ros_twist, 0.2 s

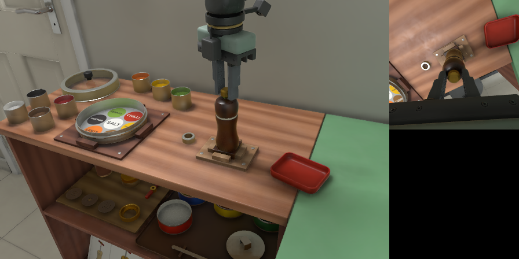R 568 -170 164, 0 0 -100, -42 -91 0, 29. Camera 23 -405 462, 72 42 -55, 46 -88 -7

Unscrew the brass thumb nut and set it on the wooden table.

twist: {linear: {x: 0.000, y: 0.000, z: 0.000}, angular: {x: 0.00, y: 0.00, z: -0.03}}
gripper: {position: 0.000}
